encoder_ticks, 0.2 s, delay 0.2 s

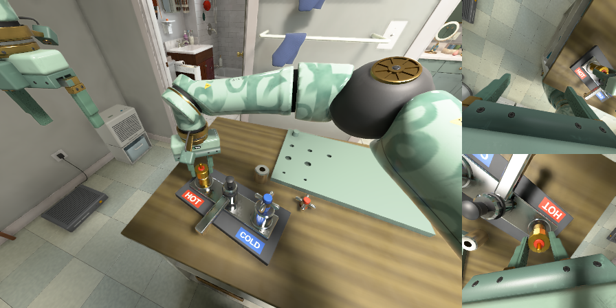R joints 117 -11 -105 71 -97 95 -150, 465 116 102, 0 -1 -100, -34 94 -1, 39. L joints 150 64 -115 103 164 -134 87, 436 369 272, 0 0 -100, 0 -100 0, 110. Torso joints 262. Base. Camera 181 7 441, 73 6 -69, 8 -100 0
3382,1924,851,2861,942,3124,338,39,3756,2782,743,3215,3911,526,3032,110,262,0,0,2048

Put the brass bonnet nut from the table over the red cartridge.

3370,1922,845,2861,937,3113,345,0,3756,2782,743,3215,3911,526,3032,110,262,0,0,2048
